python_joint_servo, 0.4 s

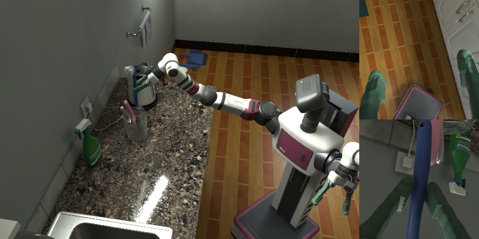R joints 84 64 45 27 -88 5, 554 -619 292, 72 -36 -59, 49 87 8, 17. L joints 40 135 124 -60 80 84, 296 296 220, 53 20 -83, 67 -70 26, 100. Torso joints 636. Camera 1074 493 1243, -41 -59 -69, -82 58 -1
right.servo_j([1.471, 1.115, 0.793, 0.476, -1.533, 0.084])
right.gripper.move(0.017)
left.servo_j([0.700, 2.353, 2.171, -1.042, 1.402, 1.459])
left.gripper.move(0.100)
torso.move(0.636)

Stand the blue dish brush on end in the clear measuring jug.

right.servo_j([1.259, 1.171, 0.979, 0.635, -1.557, 0.209])
right.gripper.move(0.000)
left.servo_j([0.699, 2.355, 2.171, -1.040, 1.400, 1.459])
